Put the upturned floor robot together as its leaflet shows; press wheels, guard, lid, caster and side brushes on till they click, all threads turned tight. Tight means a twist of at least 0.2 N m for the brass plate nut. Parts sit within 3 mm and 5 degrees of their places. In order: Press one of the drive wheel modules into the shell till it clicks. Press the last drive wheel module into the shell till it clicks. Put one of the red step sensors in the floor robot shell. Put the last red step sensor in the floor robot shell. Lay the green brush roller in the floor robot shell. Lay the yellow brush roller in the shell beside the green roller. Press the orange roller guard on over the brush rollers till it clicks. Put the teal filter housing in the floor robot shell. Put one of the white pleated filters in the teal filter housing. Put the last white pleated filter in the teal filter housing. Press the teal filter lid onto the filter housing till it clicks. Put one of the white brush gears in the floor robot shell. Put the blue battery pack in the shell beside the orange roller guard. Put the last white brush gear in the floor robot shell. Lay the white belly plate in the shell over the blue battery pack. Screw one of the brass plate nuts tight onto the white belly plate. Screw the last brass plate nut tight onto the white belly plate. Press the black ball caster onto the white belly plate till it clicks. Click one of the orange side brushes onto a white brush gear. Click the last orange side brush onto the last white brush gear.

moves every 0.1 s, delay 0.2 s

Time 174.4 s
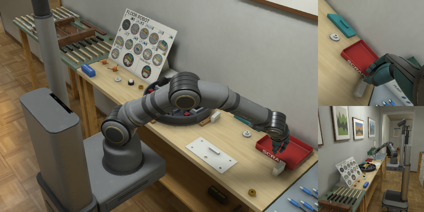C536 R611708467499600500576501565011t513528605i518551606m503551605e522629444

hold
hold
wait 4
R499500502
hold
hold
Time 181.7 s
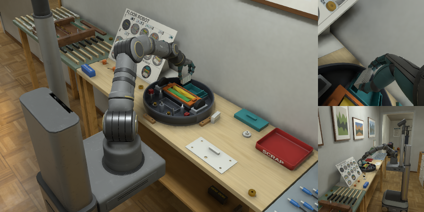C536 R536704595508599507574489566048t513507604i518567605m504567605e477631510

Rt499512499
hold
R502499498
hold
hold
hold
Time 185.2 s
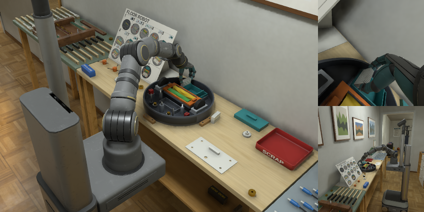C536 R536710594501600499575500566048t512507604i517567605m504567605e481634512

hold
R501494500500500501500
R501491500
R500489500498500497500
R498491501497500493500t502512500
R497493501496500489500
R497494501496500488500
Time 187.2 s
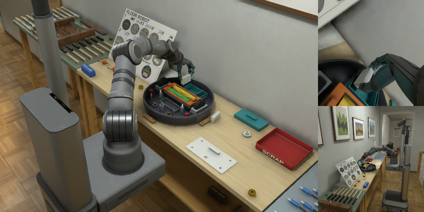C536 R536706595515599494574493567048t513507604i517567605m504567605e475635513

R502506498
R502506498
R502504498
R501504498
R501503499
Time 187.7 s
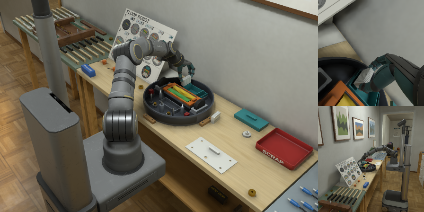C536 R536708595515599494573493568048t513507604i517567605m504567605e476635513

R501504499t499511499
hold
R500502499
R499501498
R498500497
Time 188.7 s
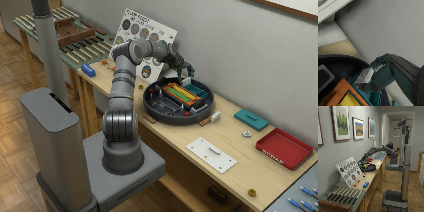C536 R536710594514599494573494568048t512507604i517567605m504567605e476636513

R503505501
R502506501499500502500
R501507500
R501507500
R501507499
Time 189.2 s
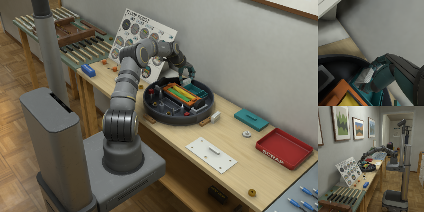C536 R537711595508599488573502568048t512507604i517567605m504567605e481639515

R501507499
R501507499
R501507499
R501507499
R501506499
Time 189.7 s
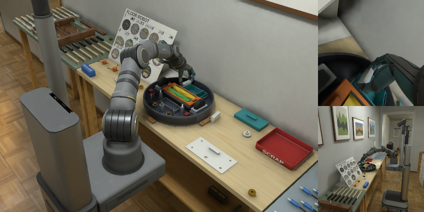C536 R537714595507599488573503569048t512507604i517567605m504567605e481640515

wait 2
Rt500511500i501494500
Rt500505500i500497500m500498500
R501501499t500499500i500501500m500501500
hold
R501499499t500499500i500502500m500502500
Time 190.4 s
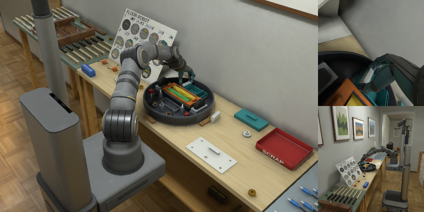C536 R537716595508599488573502569049t512506604i517567605m504567605e481641516

R501495499t500498500i500503500m500502500
R501488499t500497500i500503500m500503500
R502475496
R505464490t499500500i500503500m500504500
R514462474501499501500t500502500
R523468455502497502500t500503500
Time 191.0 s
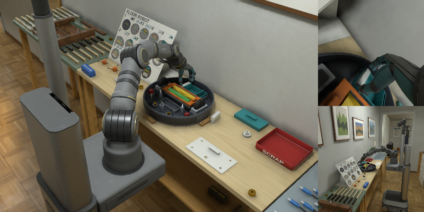C536 R537712594507599488573503569056t512502604i517571605m504571605e481639515

R531478440503496503500
R534488431504496504500
R536495428504496504500
R537498427504496503500
R537499427504496503500
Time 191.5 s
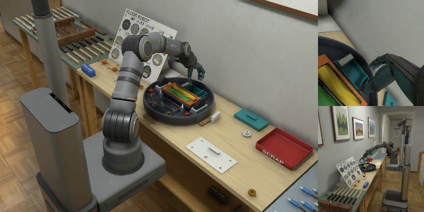C536 R547702576505600492570502571056t512505604i517573605m504573605e485624503

R536500428504496503500
R534503431504496503500
R531506437503496503500
R525511452502497502500
R517516468
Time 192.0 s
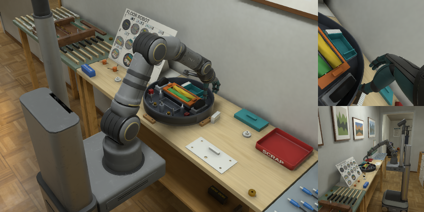C536 R560703549501600498566501575056t512505604i517573605m504573605e496614484

R509516483501499501500
R504512492
R502506497
R501503499
hold
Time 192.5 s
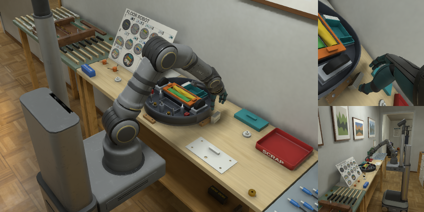C536 R566708538499600500564500577056t512505604i517573605m504573605e503615474

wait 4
R500500500
hold
hold
R500504500t500496500i501505500m500504500
R500509500
R500519500m500504500
R500526500500499500500
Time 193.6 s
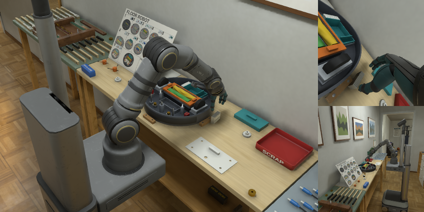C536 R566708538499600500564501577057t512505604i517574605m504574605e504615474

R500528500
R500525500
R500517500
R500511500
hold
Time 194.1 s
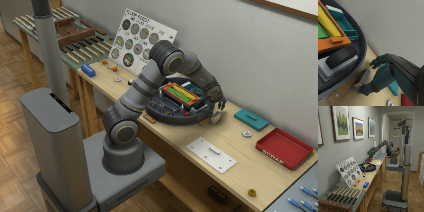C536 R565717538499600500563501577064t512501604i518578605m504578605e509619475

hold
hold
hold
R501495500
R501490500
R501480500
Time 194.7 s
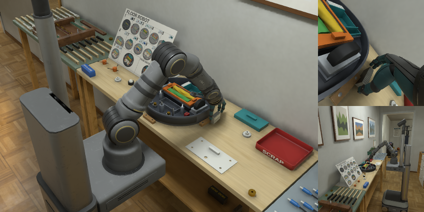C536 R565720538499600500563501577064t512501604i518578605m504578605e511620476

R500473500
R500471500
R500474499
R501482499
R501489499
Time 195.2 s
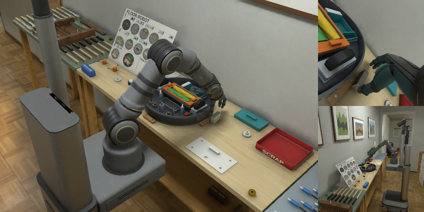C536 R565713538499600500563501577064t512501604i518578605m504578605e507617475

R501495500
hold
hold
hold
R500504500
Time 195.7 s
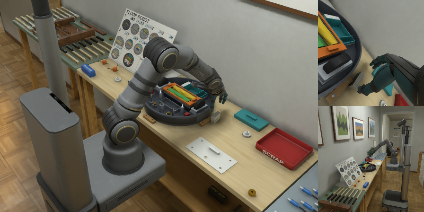C536 R566708538499600500563501577064t512501604i518578605m504578605e504615474

R500510500500500499500
R501519500
R501526500
R501528500
R501524500
R501517499
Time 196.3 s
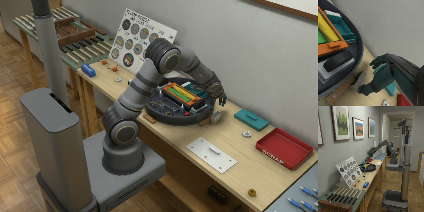C536 R566713538500600500563500577064t512501604i518578605m504578605e507617475

R500510499
R500505500
R500502500
hold
hold
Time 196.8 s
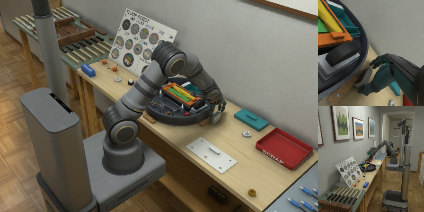C536 R566720538500600500563500577064t512501604i518578605m504578605e510620476

R500495500
R500490500
R500480500
R500473500
R501471500
R501475499
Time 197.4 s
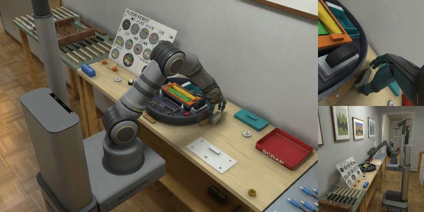C536 R566718538500600500563500577064t512501604i518578605m504578605e509619475

R500483499
R500489500
hold
R501497500
hold
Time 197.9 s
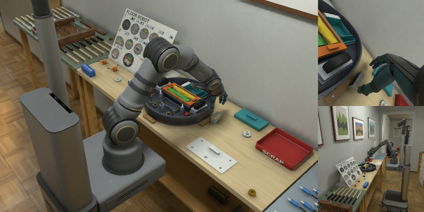C536 R566709538500600500563500577064t512501604i518578605m504578605e505615474

hold
hold
R500504499
R500510499500501500500
R500520499
R500527499
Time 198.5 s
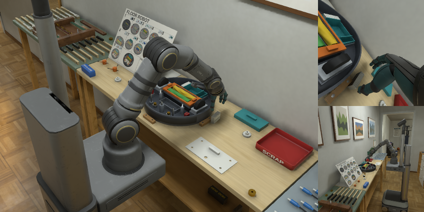C536 R566709538500600500563500577064t512501604i518578605m504578605e504615474

R500528499
R500524500
R500517500
R500510500
hold
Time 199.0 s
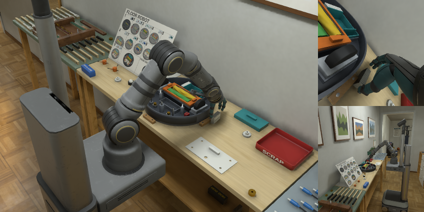C536 R566718538500600500564500577064t512501604i518578605m504578605e509618476

hold
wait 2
R501496500
R501490500
R500481500
R500473499
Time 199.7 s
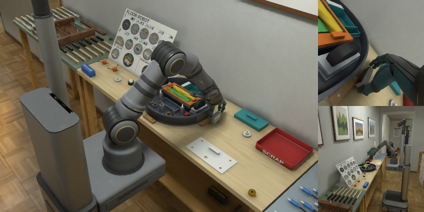C536 R566720538500600500564500577064t512501604i518578605m504578605e510620476

R500471499
R500475500
R500483500
R501490500
hold
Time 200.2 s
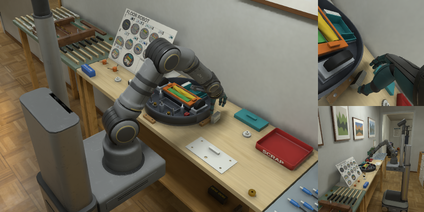C536 R566711538500600500564500577064t512501604i518578605m504578605e505616475

R501497500
hold
hold
hold
R500504500
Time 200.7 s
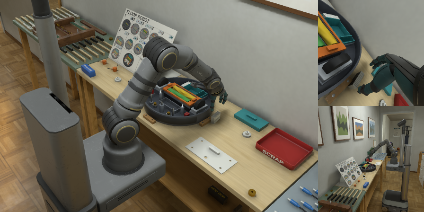C536 R566708538500600500564500577064t512501604i518578605m504578605e504615474

R500510500
R500519500
R500526500
R500528500
R500525500
R500517500
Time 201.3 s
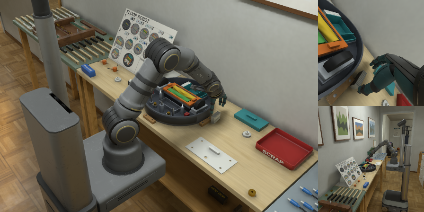C536 R566713538500600500564500577064t512501604i518578605m504578605e506617475

R500510499
hold
hold
R500501500
hold
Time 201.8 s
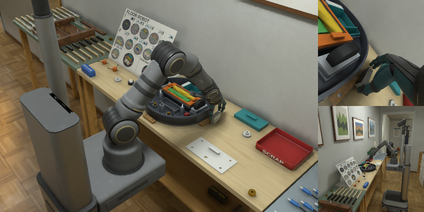C536 R566720538500600500564500577064t512501604i518578605m504578605e510620476

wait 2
R501495500
R501490500
R501480500
R500473499
R500471499
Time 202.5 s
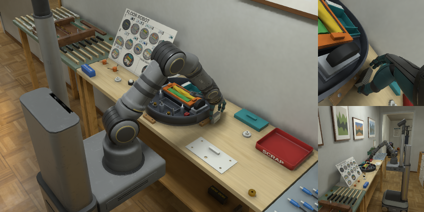C536 R566719538500600500564500577064t512501604i518578605m504578605e510619476

R500474500
R500482500
R501489500
R501495500500500501500
hold
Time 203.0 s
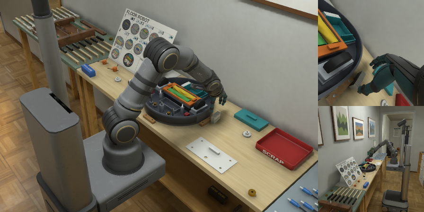C536 R566710538500600500564500577064t512501604i518578605m504578605e505615475

hold
hold
R500504499
R500509499
R500519499
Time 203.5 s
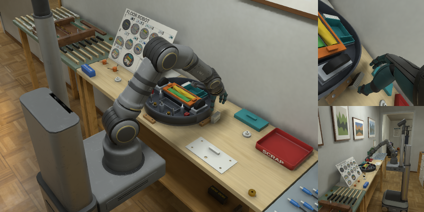C536 R566708538499600500564500577064t512501604i518578605m504578605e504615474

R500526500
R500528500
R500524500
R501517500
R501511500
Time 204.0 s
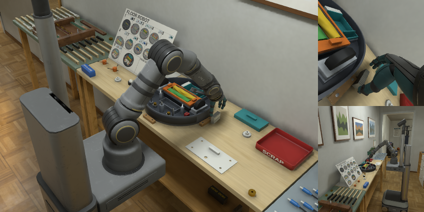C536 R565716538499600500564501577064t512501604i518578605m504578605e508618475

R501505500
hold
hold
hold
R500495500
R500490500
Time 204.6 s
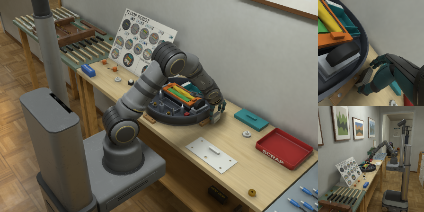C536 R566720538499600500564500577064t512501604i518578605m504578605e510620476

R500480500
R500473499
R501471499
R501475499
R500482500
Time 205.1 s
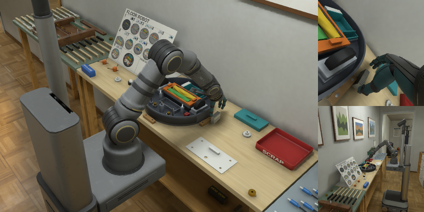C536 R566714538499600500564500577064t512501604i518578605m504578605e508618475

R500489500
hold
hold
hold
hold
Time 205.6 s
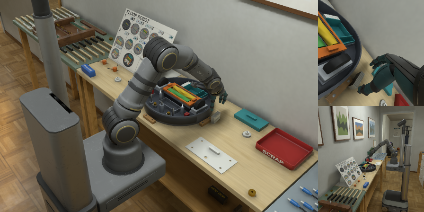C536 R566708538499600500564500577064t512501604i518578605m504578605e504615474

R501504500
R501510500
R501519500
R501526499
R500528499
R500524499
R500517500
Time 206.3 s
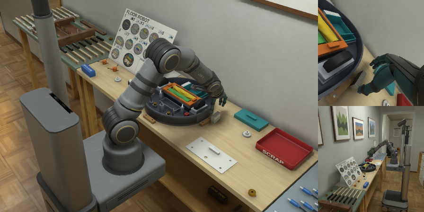C536 R566713538499600500564501577064t512501604i518578605m504578605e507617475

R501511500
R501505500
hold
hold
hold
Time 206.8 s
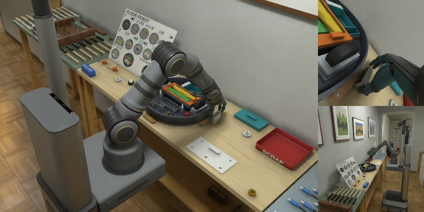C536 R566720538499600500564500577064t512501604i518578605m504578605e510620476

R499500500t500506500i500493500m500495500
R499501500500500499500
Rt500506500i500493500m500495500
Rt500505500i500494500m500495500
Rt500505500i500494500m500495500
Rt501500500i500499500m500495500
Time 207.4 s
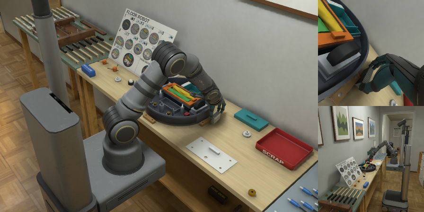C536 R566720538500600500564500577052t512507604i518571605m504573605e510620476

Rm500495500
Rt500505500i500498500m500499500
Rt500510500i499494500
Rt500514499i499492500m500499499
R500499500m500497499
R500494500m500496499
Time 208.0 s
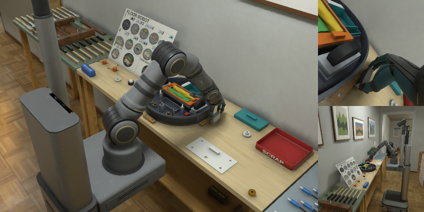C536 R566720538500600500564500577049t513507604i518569605m504569605e510620476

R500486500i500491499
R500471500
R499457504500501500500
R494448518501503499500
R487447536502505498500
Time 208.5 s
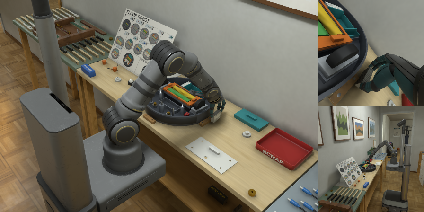C536 R565717538500600500564500577048t512509604i518569605m503569605e508618475

R481460555504508497500
R476475568504510496500
R475491573505511496500
R475501571505511495500
R479509556504508496500
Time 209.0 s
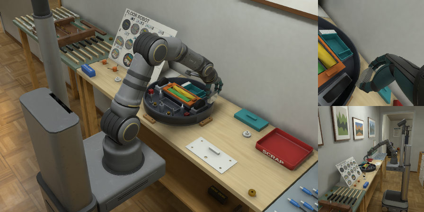C536 R561700552503600503569496572048t512509604i518568605m503569605e495614483

R485515539503505496500
R492516521
R497513509501501499500
hold
R500504500
